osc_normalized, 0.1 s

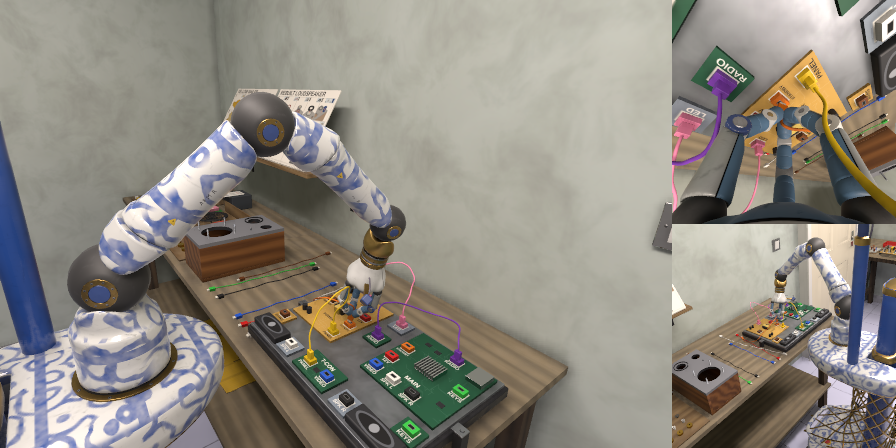R 530 -38 102, -6 31 -95, -32 89 32, 1, tips 0 -9 147, 7 4 146, -8 5 147. Base. Camera 17 -637 588, 57 75 -33, 80 -60 2

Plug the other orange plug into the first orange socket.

[0.001, -0.001, -0.004, 0.000, 0.000, 0.000, 1.00, 0.000, 0.000, 0.000, 0.000, 0.000, 0.000, 0.000, 0.000, 0.000, 0.000, 0.000, 0.000]
